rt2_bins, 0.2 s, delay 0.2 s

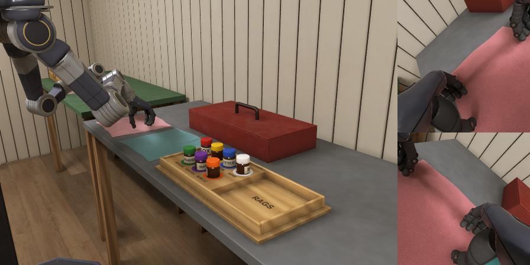R 496 105 29, 0 7 -100, 99 13 1, 46, tips 15 16 125, 21 77 126, 4 78 125, -13 78 122, -27 80 109. L 512 304 24, -1 -8 -100, -96 27 -1, 46, tips 15 -16 124, 21 -77 125, 4 -77 125, -12 -78 122, -27 -80 109. Base. Camera -86 -1291 474, 50 80 -32, 84 -54 -4

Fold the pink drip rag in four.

0 128 128 128 128 128 128 133 128 128 128 128 128 128 128 128 128 128 128 128 128 128 128 128 128 128 128 128 128 133 128 128 128 128 128 128 128 128 128 128 128 128 128 128 128 128 128 128
